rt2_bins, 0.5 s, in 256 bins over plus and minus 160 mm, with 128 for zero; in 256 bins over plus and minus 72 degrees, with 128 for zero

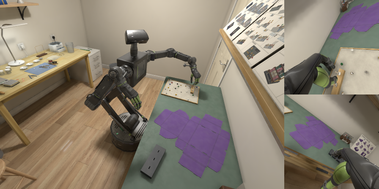R 256 -441 251, 0 0 -100, 100 0 0, 96, tips 15 -12 123, 21 106 124, 4 106 125, -13 107 122, -28 104 102. L 557 276 122, 1 1 -100, -81 58 0, 23, tips 15 -27 125, 24 -66 125, 6 -65 126, -10 -40 66, -21 -39 59. Base. Camera 588 -1036 835, -32 73 -60, 89 45 6

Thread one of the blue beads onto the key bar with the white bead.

0 127 128 128 128 128 128 0 128 128 128 128 128 128 128 128 128 128 128 128 128 128 128 46 134 113 128 128 128 192 128 128 128 128 128 128 128 128 128 128 128 128 128 128 128 128 128 128
